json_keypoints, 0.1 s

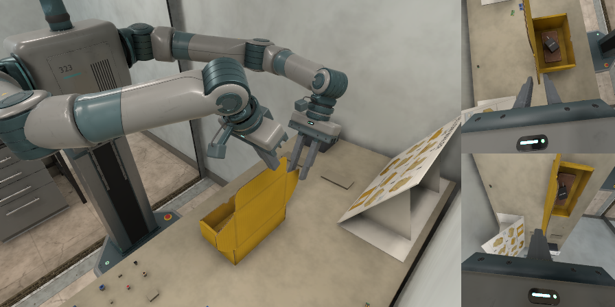R 759 108 310, 3 47 -88, -100 7 0, 0. L 743 253 175, -4 -41 -91, -100 6 2, 28. Base. Camera 1050 -301 715, -58 56 -60, 73 68 -8
{"right": {"points": [755.9, 52.1, 416.1, 769.1, 107.8, 310.1, 749.1, 109.1, 310.2]}, "left": {"points": [747.4, 301.7, 284.7, 718.5, 254.2, 175.6, 766.9, 251.2, 174.9]}, "base": [0.0, 0.0, 0.000]}

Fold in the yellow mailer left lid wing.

{"right": {"points": [757.2, 76.9, 406.9, 770.7, 132.5, 301.0, 750.7, 133.9, 301.0]}, "left": {"points": [746.5, 297.9, 277.6, 723.5, 250.0, 168.4, 760.0, 247.7, 167.9]}}
